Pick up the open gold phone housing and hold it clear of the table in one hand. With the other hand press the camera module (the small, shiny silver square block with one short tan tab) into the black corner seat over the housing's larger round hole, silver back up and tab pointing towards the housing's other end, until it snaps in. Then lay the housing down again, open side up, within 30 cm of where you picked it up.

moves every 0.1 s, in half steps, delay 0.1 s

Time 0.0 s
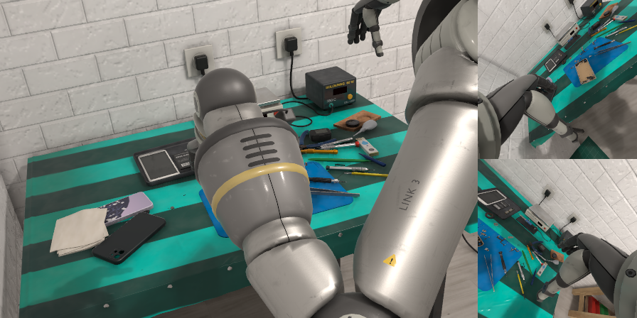C529 R551579498500600500468500595081t513490603i518589604m503590605r489590602l476588586e636534497 L482601415500600500533500405081t513510603i518411604m503411605r489410602l476412586e513590327

hold
Rm500499500
Ri498500500m500484499r500491501l500498501
Ri496500500m500463488r500464495l502480506
Ri496500500m501453468r502446473l505455497
Ri497500500m502464463r502456456l506448473
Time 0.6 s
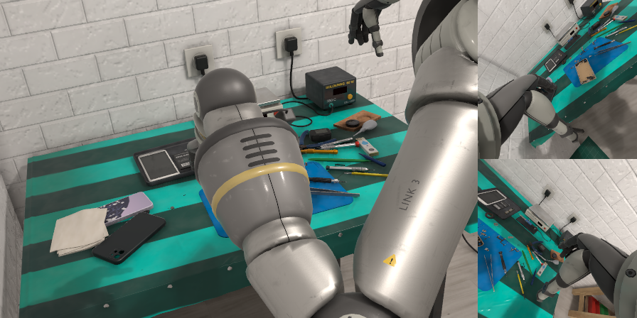C529 R551579498500600500468500595065t513490603i514589604m504545585r490543588l479555589e636534497 L482601415500600500533500405081t513510603i518411604m503411605r489410602l476412586e513590327

Rm502484473l504466460
Rm501496488
Rm500498494l500500488
Rm500499496r500500498l501500497
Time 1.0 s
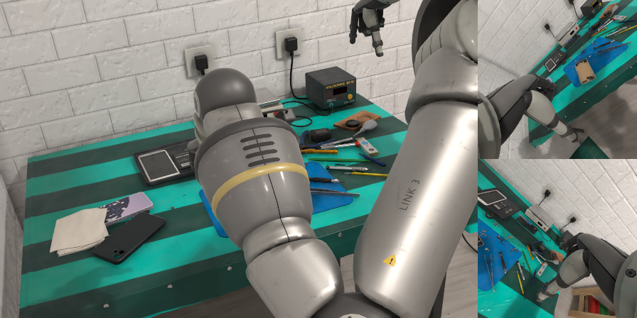C529 R551579498500600500468500595061t513489603i513589604m505537566r491533559l482532553e636534497 L482601415500600500532500405081t513510603i518411604m503411605r489410602l476412586e513590327

Rm500500497r500500498l501500498
R500504497497500500500
R500508493493500500500r500500498l500500499
R499512488488500501500l500500499e500504500
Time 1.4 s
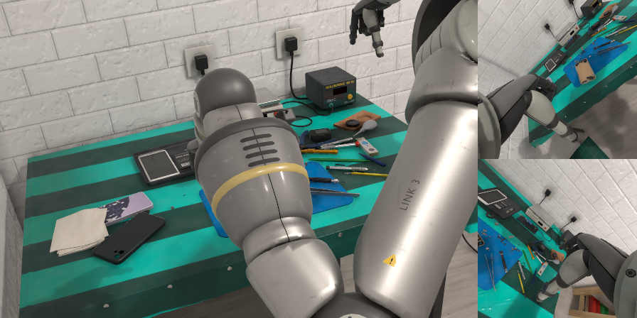C529 R551580497500600497468503595061t513489603i513589604m505537563r491533557l482532551e636535497 L482601415500600500532500405081t513510603i518411604m503411605r489410602l476412586e513590327

R499518484483500500500e500502500
R498522480480500499500l500501499e498504501
R497526475474500498500r500501499e498510501
R497526468468502500500e498512501
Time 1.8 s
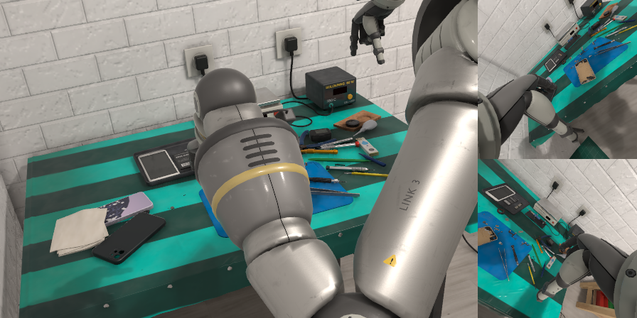C529 R551584493501599483468516593061t513489603i513589604m505537563r491533556l482533550e636536498 L482601415500600500532500405081t513510603i518411604m503411605r489410602l476412586e513590327

R495526462465502502500e501512502
R495526457461502503500e500512503
R492524454455504502500e500514503
R491520448452506502500e498516501
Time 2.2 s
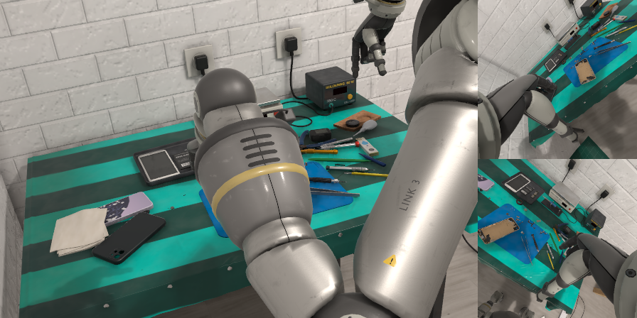C529 R549590481498588452470546584061t513489603i513589604m505537563r491534556l482533550e636539498 L482601415500600500532500405081t513510603i518411604m503411605r489410602l476412586e513590327

R488514445449510504500e500518500
R486508441446512506500e501520502
R483502444441514507500e501522502
R478492447439518506500e500522503
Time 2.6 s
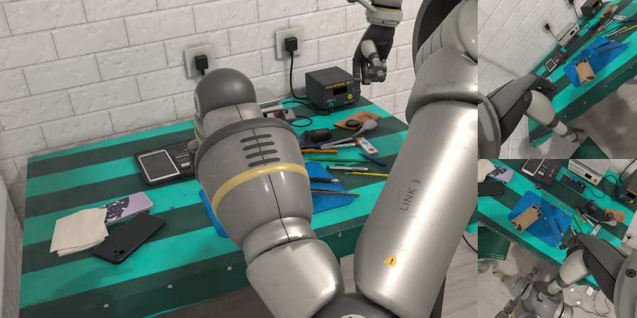C529 R546590469491565425474571565061t513489603i513589604m505537563r491534556l482533550e636543498 L482601415500600500532500405081t513510603i518411604m503411605r489410602l476412586e513590327

R471482452437522507500e501522502
R469474459434524507500e501524502
R464464469432528508500e500524500
R457460481431532506500e500526500
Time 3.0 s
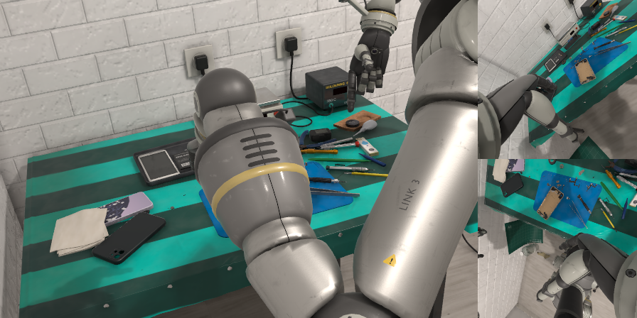C529 R538582459470517406478595524061t513489603i513589604m505537563r491534556l482533550e636548499 L482600415500600500532500405081t513510603i518411604m503411605r489410602l476412586e513590327

R453456496430538505500e502526499
R452456512429540503500e503528500
R451456532429544503500e503528500
R449462550430546500500e502530499
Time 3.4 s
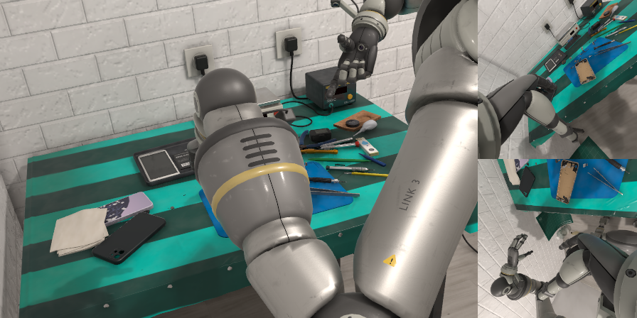C529 R526571464443470423477595480061t513489603i513589604m505537563r491534556l482533550e636553499 L482601415500600500532500405081t513510603i518411604m503411605r489410602l476412586e513590327

R451468566427548497500e503528498
R452474575424552492500e502530496
R452476585410556483500e500534497
R451480588388554473500e497538495
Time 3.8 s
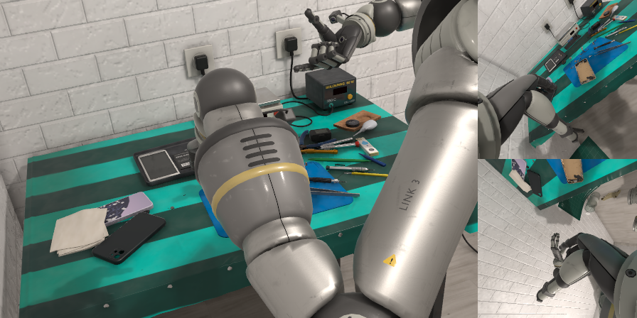C529 R516565480421447469470577444061t513489603i513589604m505537563r491534556l482533550e636559498 L482601415500600500533500405081t513510603i518411604m503411605r489410602l476412586e513590327

R456492587372550467500
R465510583366544465500
R477532572361538465500
R485550559359532466500
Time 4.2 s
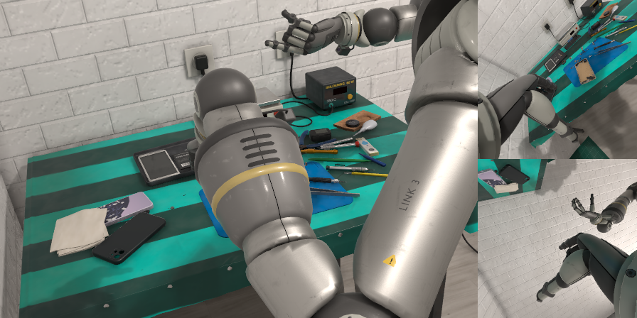C529 R508568500412477541456510411061t513489603i513589604m505537563r491534556l482533550e635568496 L483600415500600500532500405081t513510603i518411604m503411605r489410602l476412586e513590327

R493564542361528468500
R498570526368526468500
R500572517385524465500
R500566522417524458500e482498495
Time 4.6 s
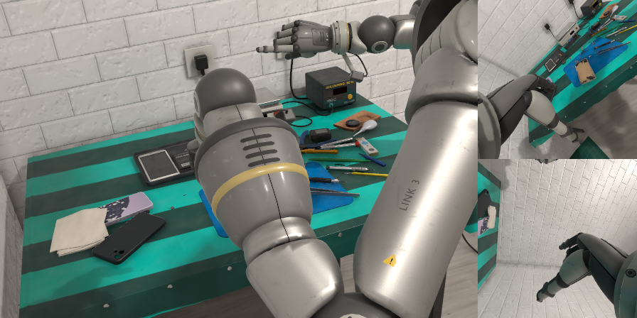C529 R508585507424545547435449444061t513489603i513589604m505537563r491534556l482533550e634574494 L483601415500600500532500405081t513510603i518411604m503411605r489410602l476412586e513590327

R503556525447520452500e476484500
R510548522466512451500e474474501
R516538516474508452500e475468503
R521530505475504454500e475468503
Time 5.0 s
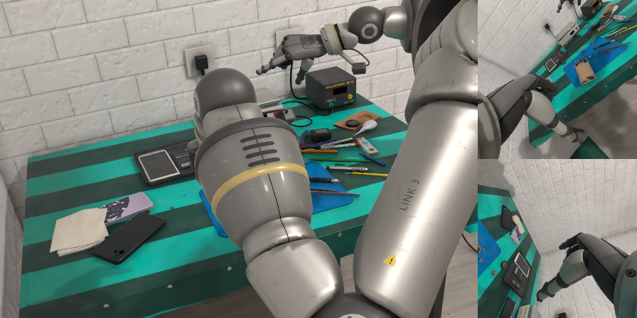C529 R511597511452581535414462467061t513489603i513589604m505537563r491534556l482533550e628569494 L482600415500600500532500405081t513510603i518411604m503411605r489410602l476412586e513590327

R521522495476502458500
R523514491476498463500
R524508486479496466500
R522504482479496470500
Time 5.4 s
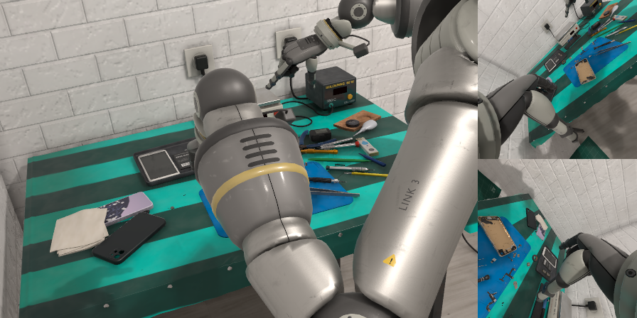C529 R516601508477595519406483471061t513489603i513589604m505537563r491534556l482533550e624564494 L483601415500600500532500405081t513510603i518411604m503411605r489410602l476412586e513590327

R520500483482496474500e484474499
R520496483482494478500e487474499
R519494485485494481500
R514494485487494485500
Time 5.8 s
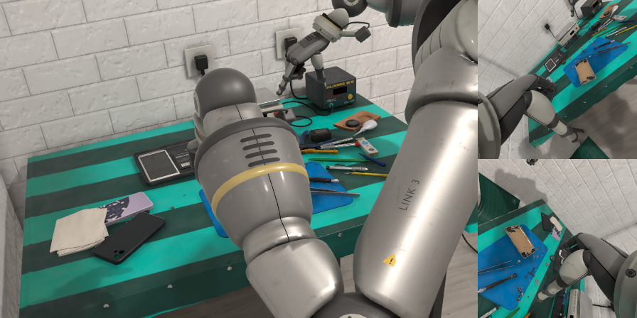C529 R521601504493600506405495468061t513489603i513589604m505537563r491534556l482533550e621560494 L483600415500600500533500405081t513510603i518411604m503411605r489410602l476412586e513590327

R511494488491496487500
R509494491494496492500
R505496494497498495500
R503498498
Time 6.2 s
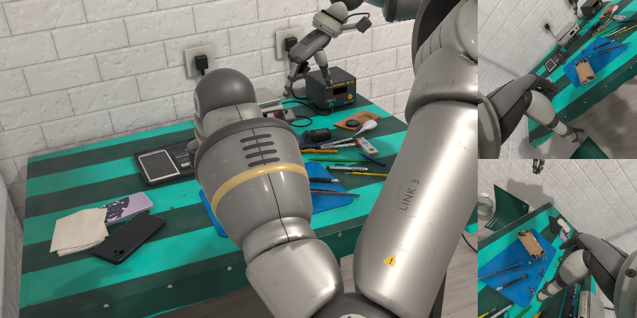C529 R523599502500600501406500466061t513489603i513589604m505537563r491534556l482533550e620558494 L483601415500600500533500405081t513510603i518411604m503411605r489410602l476412586e513590327

R502500499499500498500
hold
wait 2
Lr500501500
Li501500500m501500500r500517501l501507503
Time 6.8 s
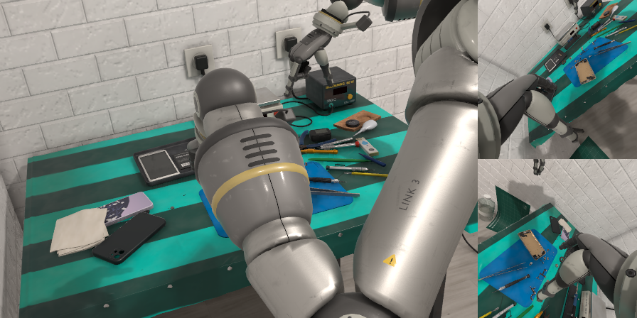C529 R523599502500600500406500466061t513489603i513589604m505537563r491534556l482533550e620558494 L482601415500600500532500405081t513510603i518411604m503411605r489410602l476412586e513590327

Li502500500r501544490l503531505
Lm502500500r502553464l506551489
Lr502538456l505546465
Ll505523460
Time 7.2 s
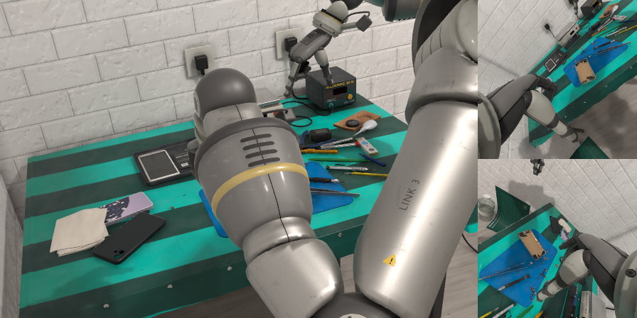C529 R523599502500600500406500466061t513489603i513589604m505537563r491534556l482533550e620558494 L482601415500600500532500405081t513510603i520411604m505411605r491465572l482463576e513590327

Ll502504475
Ll500500493
Rt500502500i500499500 L501500504500502500500r500499496l500500497
R498502501t500505501i500496501 L505502531500516500500r500499497l500500499
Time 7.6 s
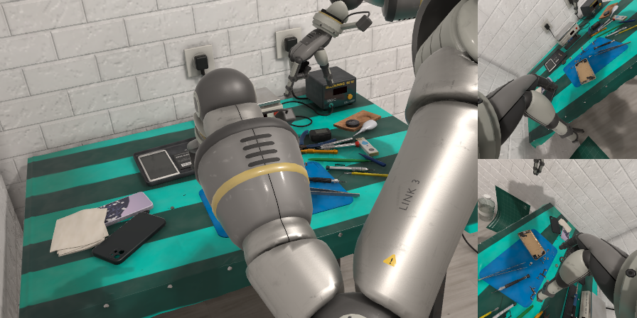C529 R523599502500600500406500466059t513491604i513588604m505537563r491534556l482533550e620558494 L483601416500600500531500405081t513511603i520411604m505411605r492467557l482468551e513590327

R498504501t500508501i500492501 L507506563500532500500l500500499
R498506501t500509497i500490496 L509508579500542500500l500500499
R500506500t500511492i500489492 L509508579500548500500
R502504499t500510488i500490488 L509506572500552500500
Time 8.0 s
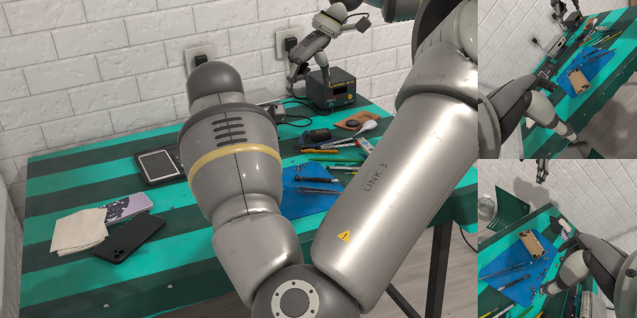C529 R523600502500600500406500466043t513501602i513576601m505537563r491534556l482533550e619559493 L484602430500600500504500400081t513511603i520411604m505411605r492466556l482467550e499584336

R500506500t500510489i500491490 L508506568500554500500
Rt500510493i500491494 L508506560502552499500
R500506500t501511497i501490498 L507506556502552499500
Rt501509499i501490500 L508506553500552500500
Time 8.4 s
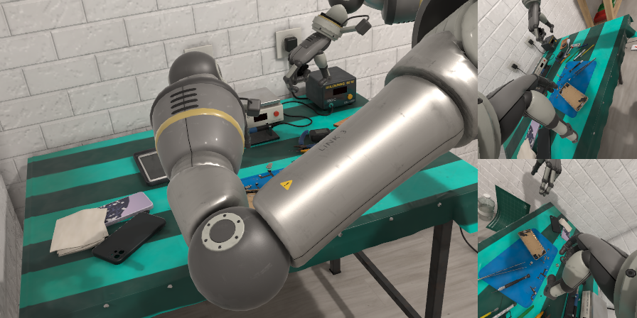C529 R523602502500600500406500466022t513516591i514562592m505537563r491534556l482533550e619559493 L486603445500600500461500408081t513511603i520411604m505411605r492466556l482467550e487575347

R501504502t501510500 L507506551500552500500
R501506502i501495500 L506506547502552499500
R500506500t500501500i501497499 L507506544502554499500
R499504498t500504497i502489495m500500498r500500498l500500499 L504506541501552502500e468350591
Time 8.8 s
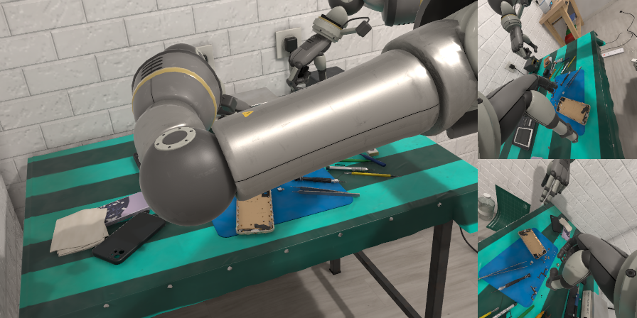C529 R523602502500600500406500466011t514523591i515556592m505537563r491534556l482533550e620560493 L488605454501600499432500427081t513511603i520411604m505411605r492466556l482467550e477555362

R500504500t500496499i500498500m500499500r500500499l500500501 L501504540501550502500e486360605
R500504500t501500500m500500501r500500501l500500501e500496500 L504508541500552500500e496408610
R500504503t500501500i499501501m500500501r500500501l500500501 L507508544502554499500
R499500498t501511497i502491496m500500498r500500498l500500498 L509506540502554499500
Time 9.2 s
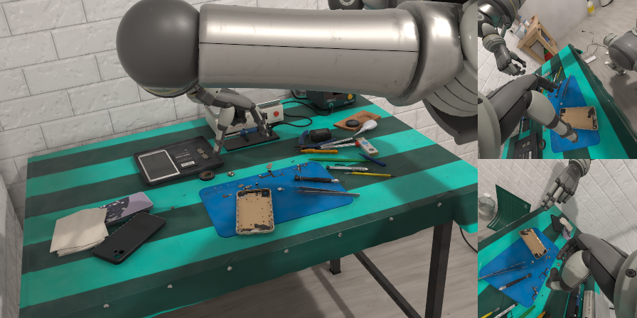C529 R523603502500600500406500466010t515523590i515553591m505536563r492534556l482533550e619560493 L488606463500600500410500457081t513511603i520411604m505411605r492466556l482467550e475533384

R500506497498498501500t500501500i500501500m500500499r500500499l501500500 L506506537500552500500
Rt500499501m500500501r500500501 L505508538500548500500
R500504500500500500500m500500501r500500501l500500501 L505510535502542499500
R499502498i499503501 L505508531502532499500
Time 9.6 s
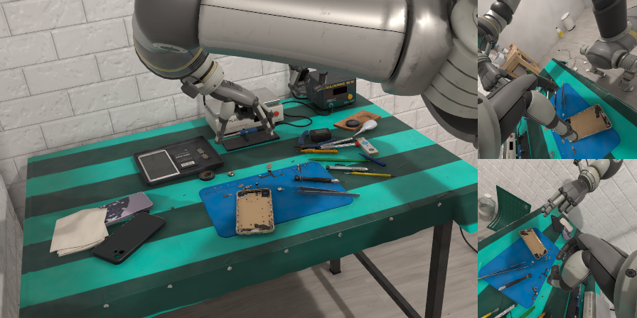C529 R523604502500600500406500465008t515525590i515553591m505536562r492534555l482533550e619561493 L489608471500600500400500491081t513511603i520411604m505411605r492466556l482467550e477532403

L505510531500520500500
L503508522
L501502509500502500500
hold
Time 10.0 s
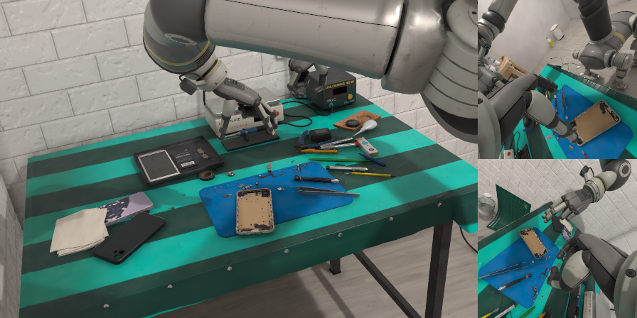C529 R523604502500600500406500466009t514524590i515554591m505536562r492534555l482533550e619561493 L490609475501600500400501501081t513511603i520411604m505411605r492466556l482467550e479532410

hold
L500502500
R500502500
L499502498
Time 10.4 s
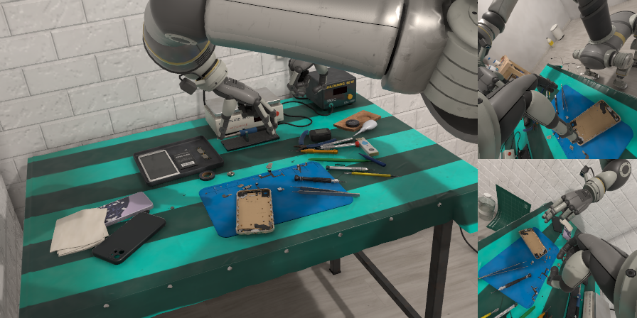C529 R523605502500600500406500466009t514524590i515554591m505536562r492534555l482533550e619561493 L490609475500600500400500500081t513511603i520411604m505411605r492466556l482467550e479532410

R500502500
hold
L497500500
hold
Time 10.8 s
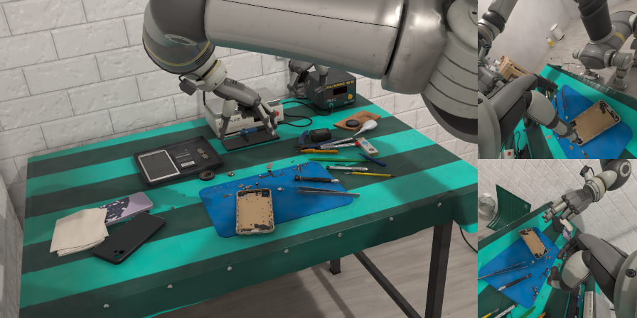C529 R523605502500600500406500466009t514524590i515554591m505536562r492534555l482533550e619561493 L490609475500600500400500500081t513511603i520411604m505411605r492466556l482467550e479533410

L500500500
R500508500 L501508502
R501528502497500500500e501524516 L501528502497500500500e494518509
R501550502e506548533 L500548500e485538510
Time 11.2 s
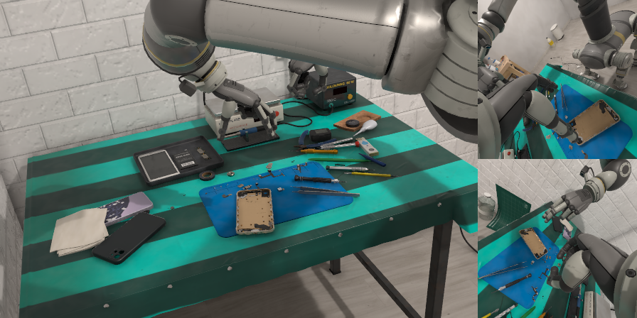C529 R523607502500600499406500465009t514524590i515554591m505536562r492534555l482533550e619563494 L490611475500600500400500500081t513511603i520411604m505411605r492466556l482467550e478534411

R499564506496500498500e507562541 L498562501494500499500e477550506
R497556502e507558541 L498554504e476550500
R500538497e507550541 L499540498e478546493
R502528496503500500500e509542540 L500530497503500500500e478544486
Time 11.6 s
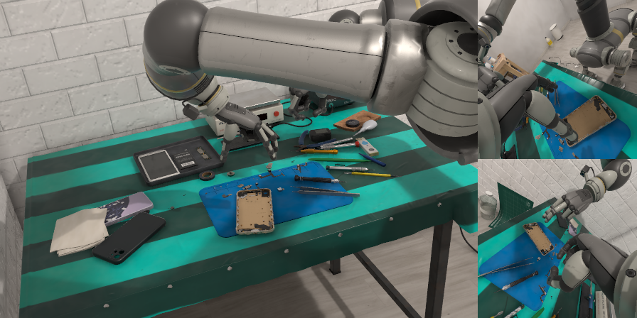C529 R523620502501600498406500466009t514524590i515554591m505536562r492534555l482533550e621576503 L489624475501600497400501500081t513511603i520411604m505411605r492466556l482467550e474545411

R500518500504500502500e507534541 L500520500504500502500e479542480
R500502500e506516530 L500504500504500502500e486528480
R500490500 L502492499503500500500
R500488497
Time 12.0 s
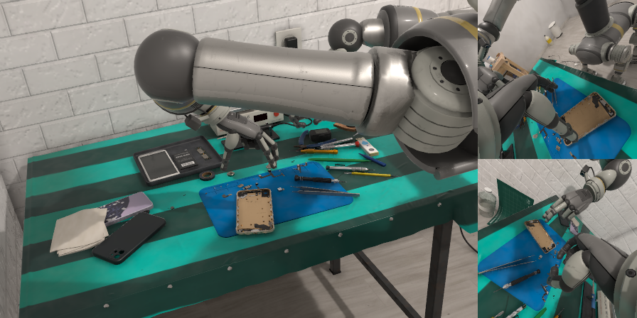C529 R523621502500600500406500466009t514524590i515554591m505536562r492534555l482533550e622579509 L489625475500600500400500500081t513511603i520411604m505411605r492466556l482467550e471551407

R500502497500500500500
hold
L500506503
L500520500
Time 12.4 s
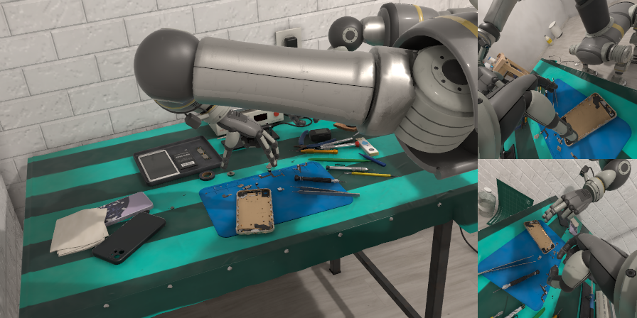C529 R523621502500600500406500466009t514524590i515554591m505536562r492534555l482533550e622580509 L490626475500600500400500500081t513511603i520411604m505411605r492466556l482467550e471551408

L502544499
L502560499
L500560500
L500552500
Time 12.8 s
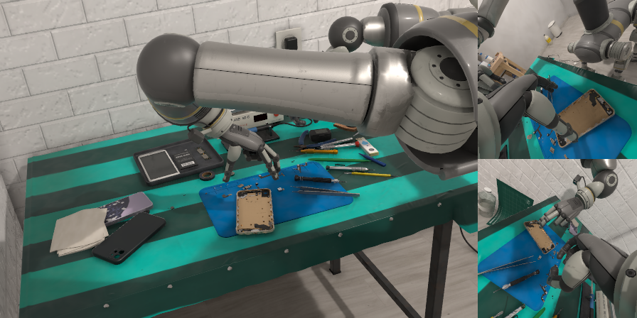C529 R523621502500600500406500466009t514524590i515554591m505536562r492534555l482533550e622580509 L490636475500600500400500500081t513511603i520411604m505411605r492466556l482467550e471554411

L500542500
R500500500 L502526499500502500500
hold
L500502500500500500500
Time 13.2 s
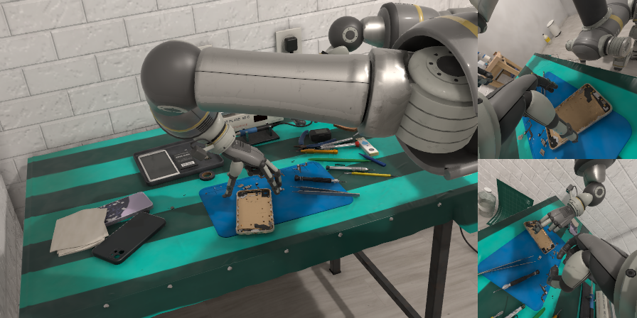C529 R523621502500600500406500466009t514524590i515554591m505536562r492534555l482533550e622580509 L490642475500600500400500501081t513511603i520411604m505411605r492466556l482467550e471556414

hold
hold
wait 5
L500498500
hold
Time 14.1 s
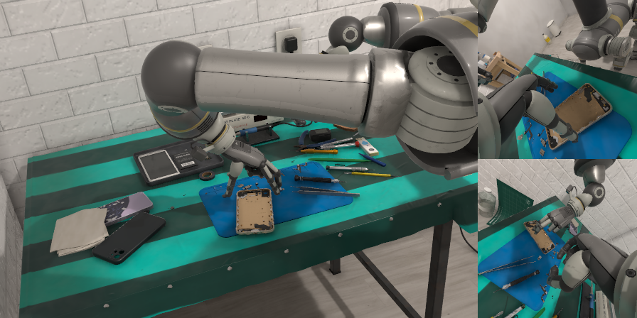C529 R523621502500600500406500466009t514524590i515554591m505536562r492534555l482533550e622580509 L490642475500600500400500501081t513511603i520411604m505411605r492466556l482467550e471556414

hold
hold
L500516500
L500532500
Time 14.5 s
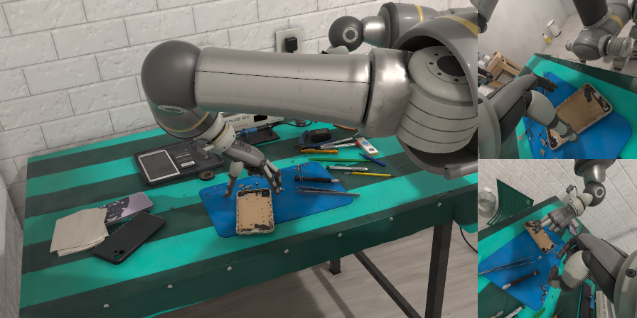C529 R523621502500600500406500466009t514524590i515554591m505536562r492534555l482533550e622579509 L490644475500600500400500501081t513511603i520411604m505411605r492466556l482467550e471557414

L500538500
L500536500
L500532500
L500528500
